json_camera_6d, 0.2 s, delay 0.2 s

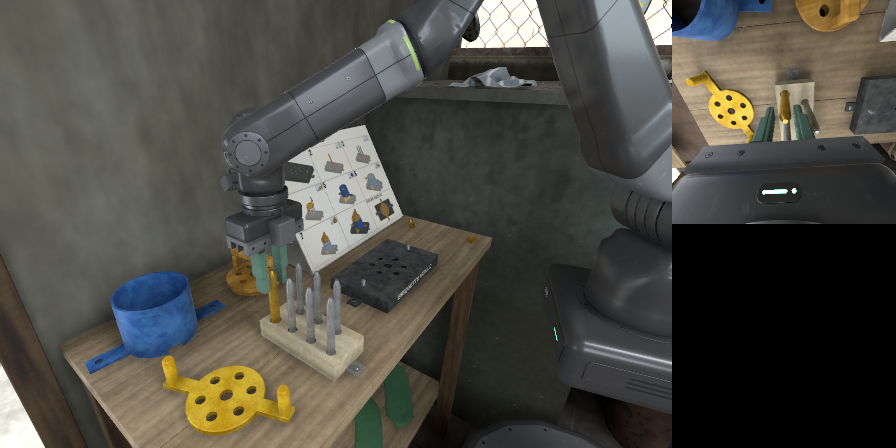R -101 87 553, 0 91 40, 61 -32 72, 26. Camera 418, 0 -91 -41
{"arm": {"position": [-0.101, 0.087, 0.553], "rotation": [-0.791, -0.244, 0.562, 0.612, -0.322, 0.722], "gripper": 0.026}}

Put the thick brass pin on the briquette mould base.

{"arm": {"position": [-0.102, 0.087, 0.555], "rotation": [-0.790, -0.244, 0.562, 0.612, -0.322, 0.722], "gripper": 0.000}}
